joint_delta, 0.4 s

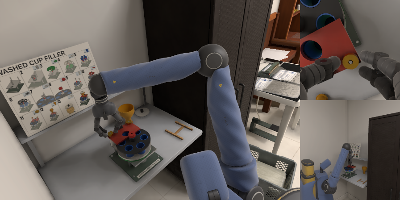R joints 158 7 -127 95 -60 64 106, 640 57 178, 0 0 -100, 38 92 0, 32, tips 0 -28 176, 15 26 178, -15 27 178. Torso joints 227. Base. Camera -143 290 838, 71 -45 -54, -58 -81 -10

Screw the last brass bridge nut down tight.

R504498490505522501420500t500500500i500500500m500500500
